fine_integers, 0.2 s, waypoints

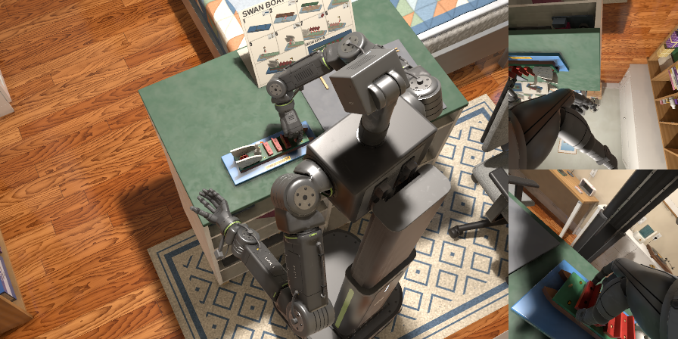R 401 -87 69, 0 0 -100, -97 23 0, 31, tips 13 9 105, 13 66 105, 6 38 53, -8 36 47, -18 35 43. L 339 348 234, 88 38 28, -45 52 72, 81, tips 13 10 103, 18 -89 104, 3 -90 105, -11 -90 102, -24 -88 86. Base. Camera -344 622 1866, 36 -26 -90, -63 -78 -3
40128,-8677,6896,19424,-24646,-38,3075,1282,856,10473,1293,6616,10515,559,3766,5298,-810,3598,4688,-1834,3493,4251,33926,34778,23441,2968,13351,10694,8060,1267,1041,10328,1773,-8910,10423,334,-8960,10523,-1054,-9009,10211,-2364,-8795,8570,0,0,0

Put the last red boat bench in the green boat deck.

40005,-8671,6882,19597,-24865,-370,1539,1405,2167,10369,1400,5365,10347,560,3767,5290,-816,3634,4687,-1808,3495,4245,33925,34792,23442,2969,13339,10697,8060,1263,1028,10332,1776,-8898,10427,334,-8947,10526,-1057,-9014,10208,-2364,-8788,8574,3,6,3
